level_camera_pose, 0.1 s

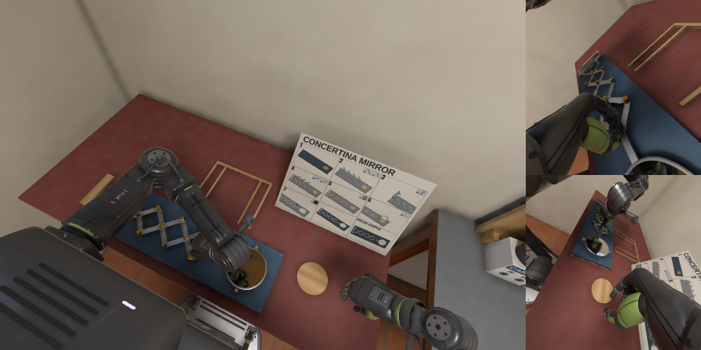R 264 678 64, 0 100 0, -72 0 69, 10, tips 15 29 125, 15 64 125, 7 43 74, -10 40 66, -21 39 59. L -118 787 224, 0 100 0, 86 0 -51, 22, tips 16 -28 124, 24 -65 125, 7 -66 126, -10 -43 56, -22 -42 51. Base. Camera 838, 5 84 54, 100 -6 0
R566669266500600500428500569010t500500500i500500500m500500500r500500500l500500500 L471697306500600500586500449022t500500500i500500500m500500500r500500500l500500500 B500500500

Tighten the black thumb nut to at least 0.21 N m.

Rm500501499l501499499 L470697306500600500586500449027t500504500i500497500m500497500
